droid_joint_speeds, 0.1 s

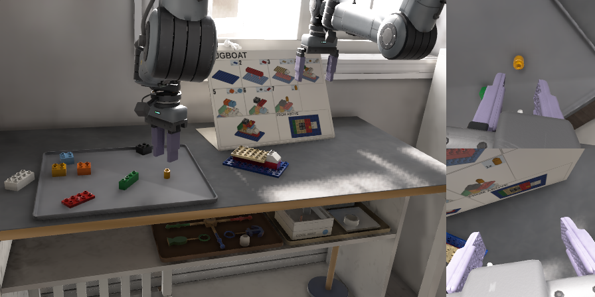R joints 9 0 0 91 0 -101 0, 486 -246 210, 0 0 -100, 0 -100 0, 94. L joints -21 7 0 100 -30 -77 -25, 286 242 74, -1 0 -100, -83 -55 1, 37. Torso joints 679. Base. Camera -666 417 486, 88 -30 -38, -30 -95 6

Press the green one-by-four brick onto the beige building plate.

[0.00, 0.00, 0.00, 0.00, 0.00, 0.00, 0.00, 0.00, -0.04, -0.22, 0.57, -0.02, -0.01, 0.00, 0.10, 0.60, 0.000, 0.000, 0.000, 0.00]
